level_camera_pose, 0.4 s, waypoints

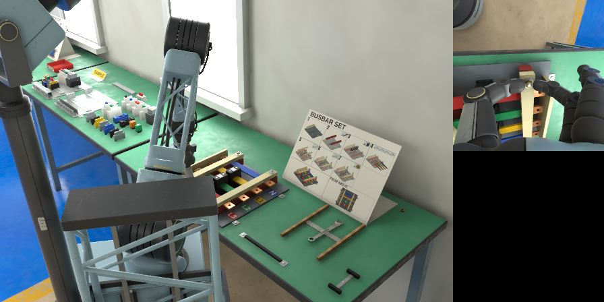R -218 998 1541, -12 98 16, -60 -20 77, 13, tips 0 -19 157, 30 102 173, 0 18 160, -30 108 170. Base. Camera 1066, -2 49 87, 100 4 0
R446749635488598516440480577013t500500500i500500500m500500500r500500500 B500500500

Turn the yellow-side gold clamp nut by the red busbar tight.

R446749635479598504405479522010t500502501i500523483m500497500r500517486
